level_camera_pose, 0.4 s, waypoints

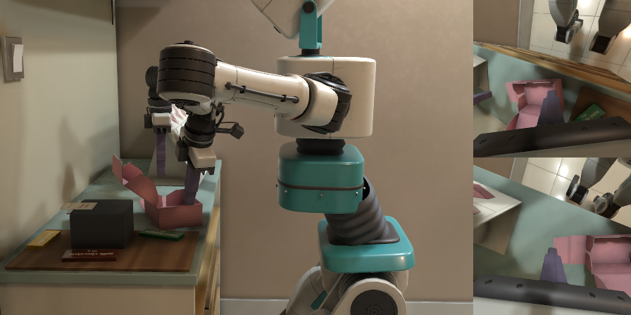R -208 331 1493, -1 100 3, 20 3 -98, 0. L -109 344 1244, -16 91 39, 33 42 -84, 0. Base. Camera 412, 0 19 98, 100 -1 0
R448583623499600503520503402000 L473586561484591539533542416000 B500500500

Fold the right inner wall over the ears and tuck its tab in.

R447593627499600503536503407000 L473589561485591538534541415000
